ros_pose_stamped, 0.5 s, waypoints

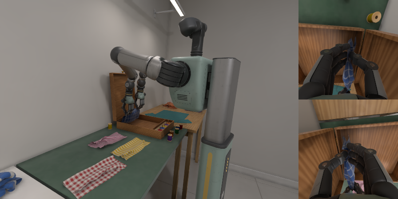R 621 -136 140, 9 1 -100, -97 -23 -9, 0, tips 0 -10 145, 23 5 147, 0 8 145, -23 6 146. L 574 42 125, 8 2 -100, 97 23 8, 0, tips 0 10 144, 23 -5 146, 0 -8 145, -23 -3 146. Base. Camera -290 817 437, 63 -76 -16, -77 -64 5
right_pose: {position: {x: 0.6207, y: -0.1355, z: 0.1396}, orientation: {x: -0.783, y: 0.620, z: -0.032, w: 0.035}}
right_gripper: {position: 0.0000}
right_thumb: {thumb_x: 0.0000, thumb_y: -0.0096, thumb_z: 0.1447}
right_index: {index_x: 0.0230, index_y: 0.0053, index_z: 0.1466}
right_middle: {middle_x: 0.0000, middle_y: 0.0081, middle_z: 0.1452}
right_ring: {ring_x: -0.0230, ring_y: 0.0059, ring_z: 0.1460}
left_pose: {position: {x: 0.5745, y: 0.0422, z: 0.1246}, orientation: {x: 0.618, y: 0.785, z: 0.032, w: 0.026}}
left_gripper: {position: 0.0000}
left_thumb: {thumb_x: 0.0000, thumb_y: 0.0097, thumb_z: 0.1441}
left_index: {index_x: 0.0230, index_y: -0.0046, index_z: 0.1465}
left_middle: {middle_x: 0.0000, middle_y: -0.0078, middle_z: 0.1450}
left_ring: {ring_x: -0.0230, ring_y: -0.0032, ring_z: 0.1464}
base: {forward: 0.0000, left: 0.0000, turn_left: 0.000}

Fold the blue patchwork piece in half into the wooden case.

right_pose: {position: {x: 0.5844, y: -0.1428, z: 0.0974}, orientation: {x: -0.784, y: 0.620, z: -0.018, w: 0.025}}
right_thumb: {thumb_x: 0.0000, thumb_y: -0.0061, thumb_z: 0.1435}
right_index: {index_x: 0.0230, index_y: 0.0048, index_z: 0.1459}
right_middle: {middle_x: 0.0000, middle_y: 0.0011, middle_z: 0.1418}
right_ring: {ring_x: -0.0230, ring_y: 0.0059, ring_z: 0.1459}
left_pose: {position: {x: 0.5394, y: 0.0349, z: 0.0840}, orientation: {x: 0.619, y: 0.785, z: 0.017, w: 0.017}}
left_thumb: {thumb_x: 0.0000, thumb_y: 0.0064, thumb_z: 0.1431}
left_index: {index_x: 0.0230, index_y: -0.0038, index_z: 0.1457}
left_middle: {middle_x: 0.0000, middle_y: -0.0010, middle_z: 0.1416}
left_ring: {ring_x: -0.0230, ring_y: -0.0024, ring_z: 0.1457}
base: {forward: 0.0000, left: 0.0001, turn_left: 0.000}
